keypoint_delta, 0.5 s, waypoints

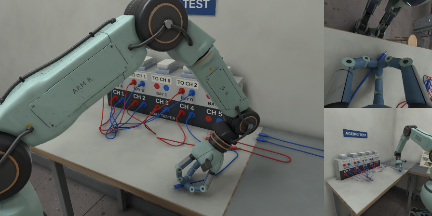R 47 531 597, -60 79 -12, -56 -31 77, 0, tips 0 -9 133, 6 3 130, -7 6 133. Base. Camera 546, -1 43 90, 100 3 0

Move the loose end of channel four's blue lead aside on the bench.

R414489535492499523501502519t500509493i492495493m513490488 B500500500
